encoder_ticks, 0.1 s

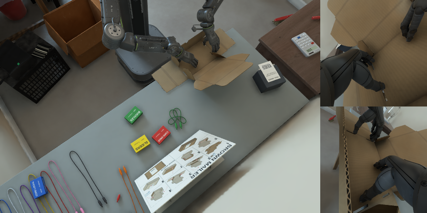R joints 89 36 -109 98 68 -34 26, 543 -50 793, 3 2 -100, 66 75 3, 81, tips 13 -10 103, 17 88 105, 3 90 105, -10 90 102, -24 87 86. L joints 76 39 -92 107 40 -72 78, 549 109 803, 0 0 -100, -100 -1 0, 62, tips 13 -2 104, 18 -78 105, 4 -76 105, -10 -77 102, -23 -79 90. Torso joints 623. Base. Camera 981 -598 1939, -26 21 -94, 60 80 1
3056,2455,804,3167,2825,1666,2347,81,13,-10,103,17,88,105,3,90,105,-10,90,102,-24,87,86,2915,2489,1005,3263,2504,1225,2934,62,13,-2,104,18,-78,105,4,-76,105,-10,-77,102,-23,-79,90,623,0,0,2048

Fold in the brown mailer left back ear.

3049,2453,801,3161,2823,1671,2345,81,13,-9,104,17,88,105,3,89,106,-10,90,102,-24,87,86,2918,2552,1012,3297,2520,1241,2905,63,13,-3,104,18,-78,105,4,-76,105,-10,-77,102,-23,-79,91,622,0,0,2048
